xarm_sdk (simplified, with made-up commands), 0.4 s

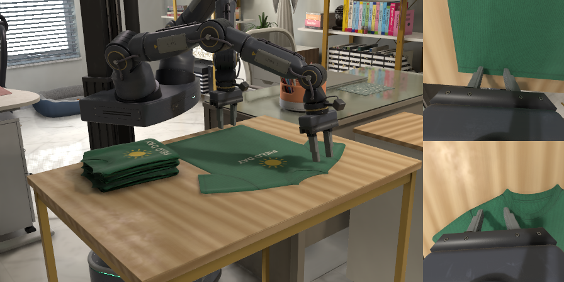R 728 -271 32, 18 -10 -98, -50 -87 0, 45. L 357 -56 30, 1 0 -100, -50 -87 0, 45. Base. Camera 958 -1603 531, -37 87 -32, 92 38 -3
right.set_servo_cartesian([728.3, -271.4, 32.0, -180.0, -12.1, -30.0])
right.set_gripper_position(350)
left.set_servo_cartesian([356.5, -56.0, 30.2, -179.8, -0.4, -30.1])
left.set_gripper_position(350)
base.move(0.0, 0.0, 0.0)

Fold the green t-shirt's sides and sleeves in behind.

right.set_servo_cartesian([727.9, -270.3, 22.5, -179.9, -12.1, -30.0])
left.set_servo_cartesian([357.3, -54.6, 19.9, -179.9, -0.4, -30.1])
base.move(-0.1, -0.2, 0.0)
